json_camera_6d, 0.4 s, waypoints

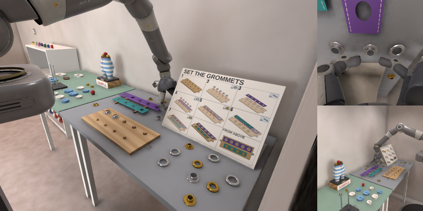R 68 16 940, 18 95 24, 70 -29 65, 40, tips 0 -33 158, 30 124 157, 0 30 160, -30 121 160. Camera 435, 1 -91 -41
{"arm": {"position": [0.068, 0.016, 0.940], "rotation": [-0.695, -0.052, 0.717, 0.697, -0.293, 0.655], "gripper": 0.040, "thumb": [0.000, -0.033, 0.158], "index": [0.030, 0.124, 0.157], "middle": [0.000, 0.030, 0.160], "ring": [-0.030, 0.121, 0.160]}}

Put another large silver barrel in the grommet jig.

{"arm": {"position": [0.067, 0.036, 0.950], "rotation": [-0.695, -0.052, 0.717, 0.697, -0.293, 0.654], "gripper": 0.012, "thumb": [0.000, -0.024, 0.155], "index": [0.030, 0.120, 0.160], "middle": [0.000, 0.016, 0.155], "ring": [-0.030, 0.122, 0.159]}}
